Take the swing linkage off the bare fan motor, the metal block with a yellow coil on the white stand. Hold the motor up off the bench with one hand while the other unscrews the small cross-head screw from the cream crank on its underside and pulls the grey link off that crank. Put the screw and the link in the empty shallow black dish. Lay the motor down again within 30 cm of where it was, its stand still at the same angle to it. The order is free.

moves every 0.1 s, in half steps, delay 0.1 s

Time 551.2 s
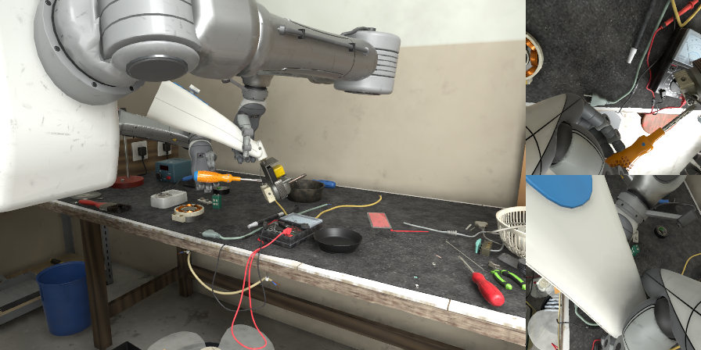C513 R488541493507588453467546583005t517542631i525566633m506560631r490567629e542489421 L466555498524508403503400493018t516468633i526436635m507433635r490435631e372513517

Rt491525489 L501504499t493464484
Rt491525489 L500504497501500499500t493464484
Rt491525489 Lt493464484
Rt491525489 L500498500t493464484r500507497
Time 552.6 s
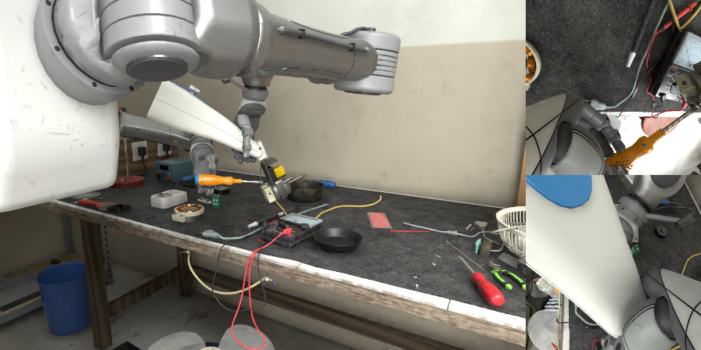C513 R488541493507588453468546583005t517542631i525566633m506560631r490567629e542489421 L466557499523508403502400492018t516468633i526436635m507433634r490435631e373514517

Rt491525489 Lt493464484
Rt491525489 L499498496500498500500t493464484
Rt491525489 L499498487497490500500t493464484
Rt491525489 L497500477493482498500t493464484
Rt491525489 L498500469489474497500t493464484
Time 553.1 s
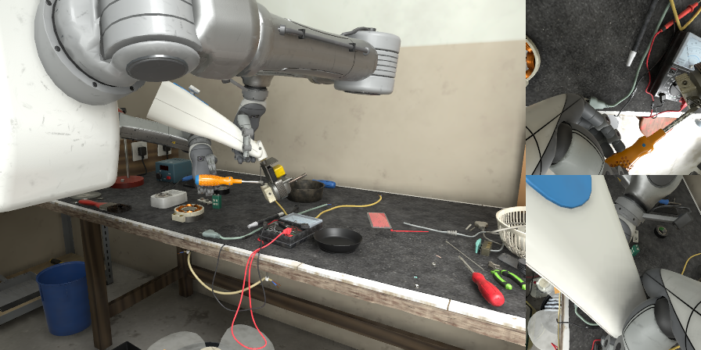C513 R488541493507588453468546583005t517542631i525566633m506560631r490567629e542489421 L467557498527507404502400493018t516468633i526436635m507433634r490435631e371514517

Rt491525489 L499500465486468497500t493463484
Rt491525489 L502500459486466497500t493463484i497514495e451528487
Rt491525489 L503500460485466496500t493463484e452528485
Rt491525489 L506498460485466496500t493463484
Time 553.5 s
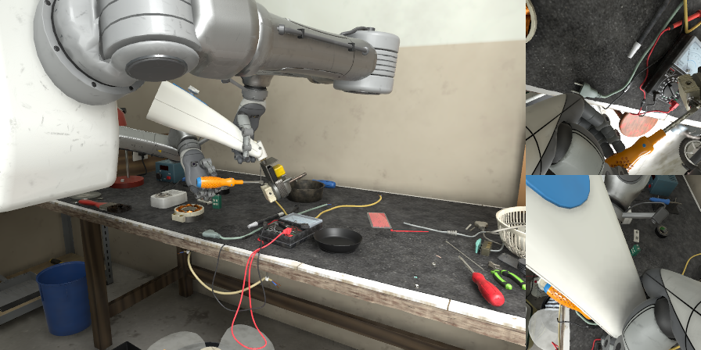C513 R488541493507588453467547582005t517542631i525566633m506560631r490567629e542488421 L467557492545499411500400501018t516468633i525437635m507433634r490435631e360519514

Rt491525489 L508498462483466497500t493463484
Rt491525489 L512496461483466497500t493463484i498514494
Rt491525489 L513496462485466496500t493463484
Rt491525489 L515494463485466496500t493463484
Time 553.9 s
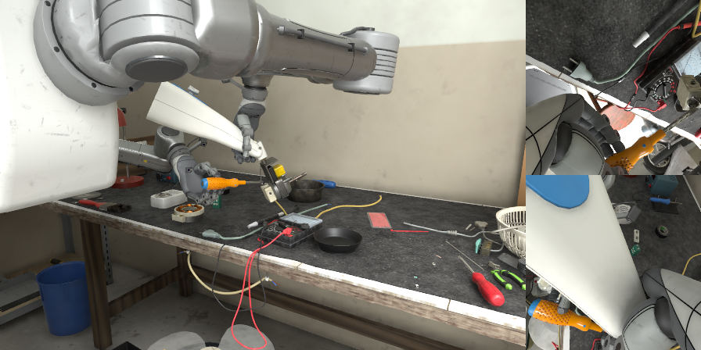C513 R488541493507588453467547582005t517542631i525566633m506560631r490567629e541489421 L471556485567488427495401513018t515469633i525437635m507433634r490435631e351525511

Rt491525489 L517492466485466496500t493463484
Rt491525489 L520492466485466496500t493463484
Rt491525489 L522492468485466496500t493463484
Rt491525489 L523490469485466496500t493463484i498513495
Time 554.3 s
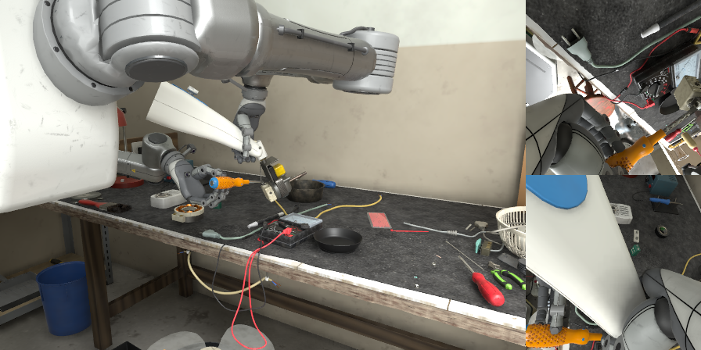C513 R488541493507588453467547582005t517542631i525566633m506560631r490566629e541488421 L474555480580480444489403520018t515469633i525437635m507433634r490435631e345530506

Rt491525489 L524490471485466496500t493463484
Rt491525489 L526488472485466496500t493463484
Rt491525489 L526488475485468496500t493463484
Rt491525489 L526488478486470497500t493463484
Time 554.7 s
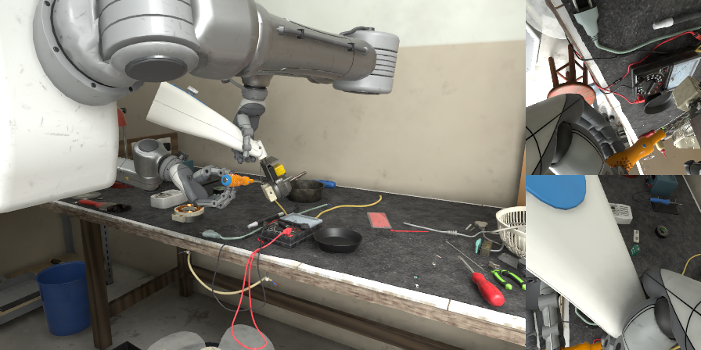C513 R488541493507588453467546582005t517542631i525566633m506560631r490566629e541488421 L480553475591472471480406527018t515469633i525437635m507433634r490435631e344533505

Rt491525489 L526488481486472497500t493463484
Rt491525489 L524486482489476497500t493463484e569416553
Rt491525489 L523484483489476497500t493463484e581414549
Rt491525489 L526484486489474497500t493463484e582438532
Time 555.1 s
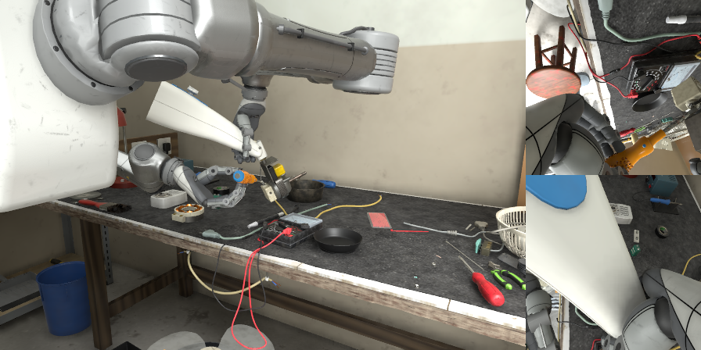C513 R488541493507588453467546582005t517542631i525566633m506560631r490566629e541488421 L485551473594468489473409530018t515469633i525437635m507433634r490435631e354522513

Rt491525489 L527488488486470497500t493463484
Rt491525489 L530484488486468497500t493463484
Rt491525489 L531486489486466497500t493463484
Rt491525489 L533484491486466497500t493463484
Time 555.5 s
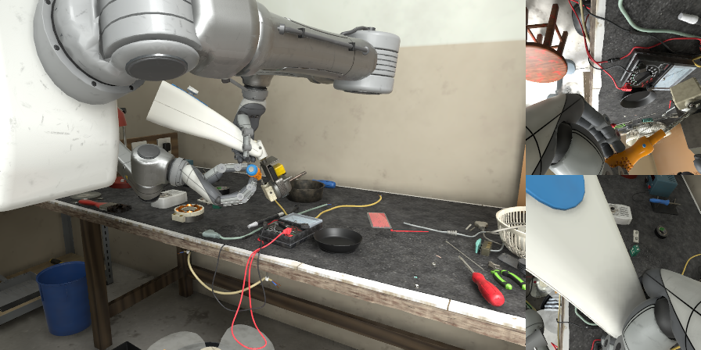C513 R488541493507588454467546582005t517542631i525566633m506560631r490566629e542488421 L491548472593466514463413532018t515469633i525437635m507433634r490435631e369514517

Rt491524489r499493498 L534484495485466496500t493463484
Rt491524489 L531482498485466496500t493463484
Rt491524489 L530484499486466494500t494463484
Rt491524489 L525486500487470496500t494463484e551528478
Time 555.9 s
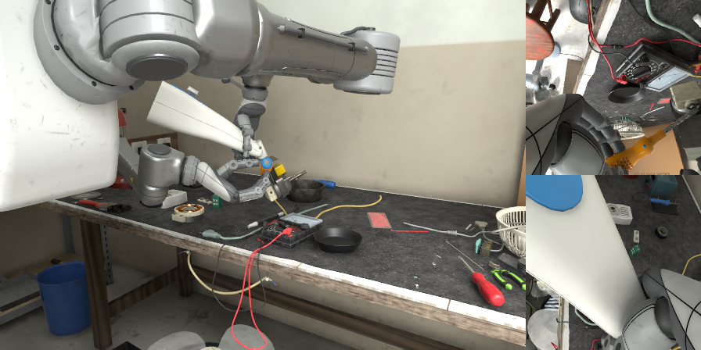C513 R488541493507588454467546582005t517542631i525566633m506560631r489567629e542488421 L498546472586467539454417531018t515469633i525437635m507433634r490435631e381520513

Rt491524489 L518490502492478497500t494463484r499506498
Rt491524489 L501494499499496499500t494463484
Rt491524489 L486502497504510501500t494463484
Rt491524489 L486502497504512501500t494463484
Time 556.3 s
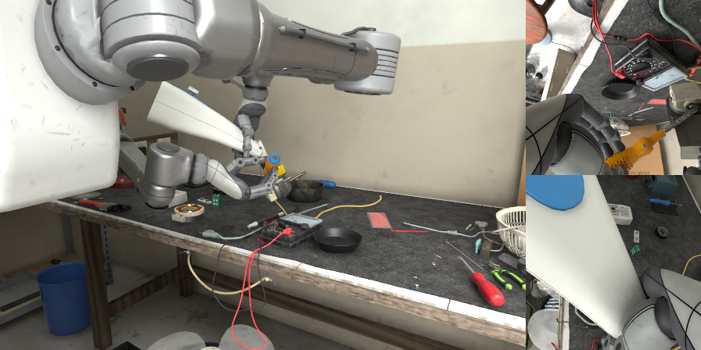C513 R488541493507588454467546582005t517542630i525566633m506560631r489567629e542488421 L500545473581468548450418530018t515469633i525437635m507433634r489435631e389523510

Rt491524489 Lt493463484
Rt491524489r500492497 L499498499t493463484
Rt491524489 Lt493463484
Rt491524489 L496498499501502499500t493463484
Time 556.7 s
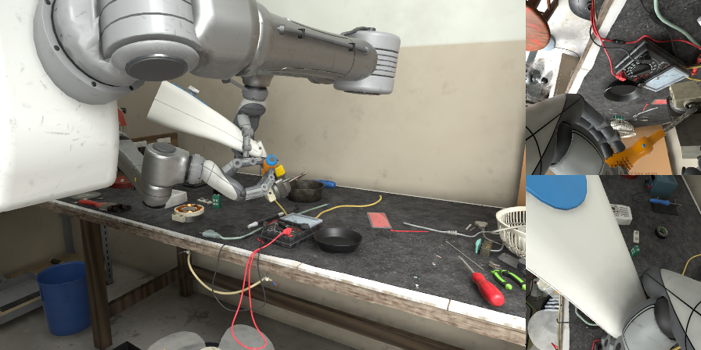C513 R488541493507588454467546582005t517542630i525566633m506560631r489567629e542489421 L499545473584468544452418530018t515469633i525437635m507433634r489435631e386522512

Rt491524489 L487500498504510499500t493463484
Rt491524489 L480500497506516500500t493463484
Rt491524489i499490497 L483496494t493463484
Rt491524489 L489490494503506500500t493463484
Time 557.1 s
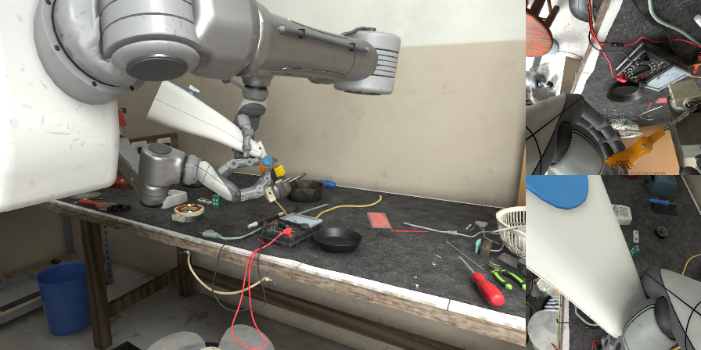C513 R488541493507588454467546583005t517542630i525566633m506560631r489567629e542489421 L498545472586467539454417531018t515468633i525437635m507433634r489435631e383520513

Rt491524489 L489490494506510500500t493463484
Rt491524489i499491498 L482494496507516502500t493463484
Rt491524489 L476500498510520504500t493463484
R499492499504502499500t491524489 L476502501508524506500t493463484i498514495
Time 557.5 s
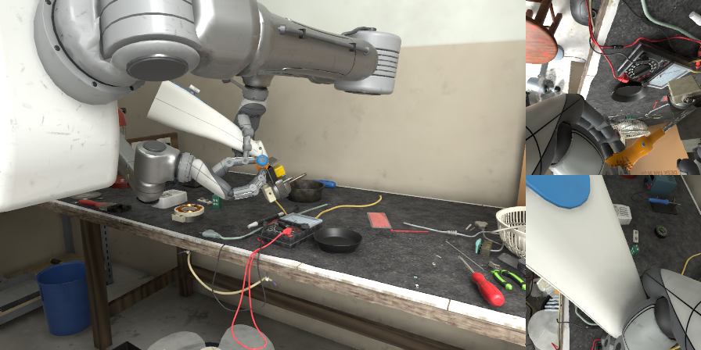C513 R488541493507588454467546583005t517542631i525565632m506560631r489567629e542489421 L494544471589466529458415532018t516468633i525436635m507433634r489435631e379517515

R499492499503502500500t491524489 L477504503510526507500t493463484
R500492500503502500500t491524489 L479504504510526507500t493463484
R500490500t491524489 L474504505511530506500t493463484
R500490500503502500500t491524489 L469506508513534504500t493463484
